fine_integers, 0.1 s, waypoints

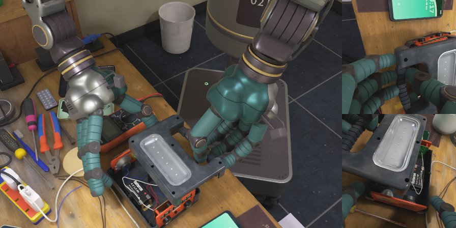R 630 -285 62, 43 61 -67, 88 -45 16, 195, tips 0 -90 236, 37 145 220, 0 133 227, -37 85 240. L 613 -100 102, 21 -27 -94, 57 -75 34, 15, tips 0 27 234, 37 -17 229, 0 -16 229, -37 -12 227. Camera 1076 -122 767, -64 -10 -76, -18 98 1
63017,-28460,6232,-21908,-14555,-10897,19496,0,-9024,23610,3685,14478,21976,0,13302,22724,-3685,8474,23966,61336,-9952,10185,26623,8961,1712,1467,0,2743,23367,3685,-1691,22902,0,-1554,22885,-3685,-1153,22723

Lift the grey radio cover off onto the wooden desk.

62057,-29708,8979,-21863,-14558,-10893,19462,0,-9453,23629,3685,13996,22319,0,12903,22873,-3685,8871,23889,58796,-5866,9648,26635,9682,1484,137,0,278,22372,3685,-588,22450,0,-485,22430,-3685,-12,22193
